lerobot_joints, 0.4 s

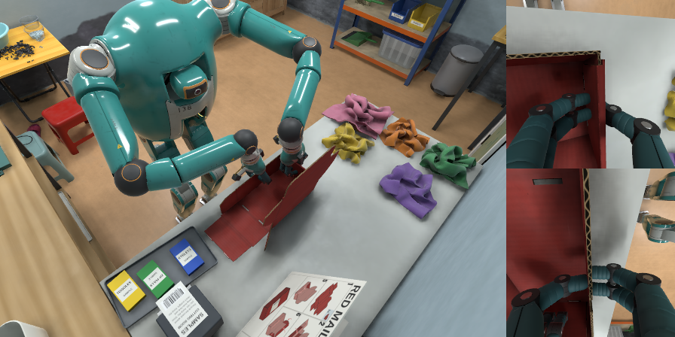R joints 74 35 -65 97 72 -76 -106, 440 14 817, 1 27 -96, -100 0 -1, 0, tips 0 -11 128, 12 5 129, -12 5 129. L joints 90 37 -83 83 -103 88 148, 510 125 825, 3 24 -97, 14 96 25, 4, tips 0 15 143, 12 -7 143, -12 -5 142. Torso joints 463. Base. Camera 823 -436 1633, -41 45 -79, 72 69 2
{"right_j1.pos": 74.0, "right_j2.pos": 34.7, "right_j3.pos": -65.2, "right_j4.pos": 97.5, "right_j5.pos": 71.8, "right_j6.pos": -75.7, "right_j7.pos": -105.7, "right_grip.pos": 0, "right_thumb_x.pos": 0.0, "right_thumb_y.pos": -10.5, "right_thumb_z.pos": 127.5, "right_index_x.pos": 11.5, "right_index_y.pos": 4.7, "right_index_z.pos": 128.9, "right_middle_x.pos": -11.5, "right_middle_y.pos": 4.7, "right_middle_z.pos": 129.1, "left_j1.pos": 89.7, "left_j2.pos": 37.4, "left_j3.pos": -82.7, "left_j4.pos": 83.5, "left_j5.pos": -103.0, "left_j6.pos": 88.2, "left_j7.pos": 148.2, "left_grip.pos": 3, "left_thumb_x.pos": 0.0, "left_thumb_y.pos": 14.9, "left_thumb_z.pos": 143.3, "left_index_x.pos": 11.5, "left_index_y.pos": -7.5, "left_index_z.pos": 142.5, "left_middle_x.pos": -11.5, "left_middle_y.pos": -4.7, "left_middle_z.pos": 142.2, "t1.pos": 463.0, "forward.pos": 0.0, "left.pos": 0.0, "turn_left.pos": 0.0}

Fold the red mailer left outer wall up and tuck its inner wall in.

{"right_j1.pos": 73.5, "right_j2.pos": 34.1, "right_j3.pos": -65.8, "right_j4.pos": 96.2, "right_j5.pos": 72.0, "right_j6.pos": -75.5, "right_j7.pos": -106.4, "right_grip.pos": 0, "right_thumb_x.pos": 0.0, "right_thumb_y.pos": 6.6, "right_thumb_z.pos": 116.5, "right_index_x.pos": 11.5, "right_index_y.pos": -9.1, "right_index_z.pos": 121.0, "right_middle_x.pos": -11.5, "right_middle_y.pos": -10.0, "right_middle_z.pos": 120.3, "left_j1.pos": 89.8, "left_j2.pos": 37.8, "left_j3.pos": -82.7, "left_j4.pos": 83.5, "left_j5.pos": -103.0, "left_j6.pos": 88.1, "left_j7.pos": 147.9, "left_grip.pos": 0, "left_thumb_x.pos": 0.0, "left_thumb_y.pos": -11.7, "left_thumb_z.pos": 128.7, "left_index_x.pos": 11.5, "left_index_y.pos": 3.5, "left_index_z.pos": 137.9, "left_middle_x.pos": -11.5, "left_middle_y.pos": 5.2, "left_middle_z.pos": 137.6, "t1.pos": 462.0, "forward.pos": 0.0, "left.pos": 0.0, "turn_left.pos": 0.0}
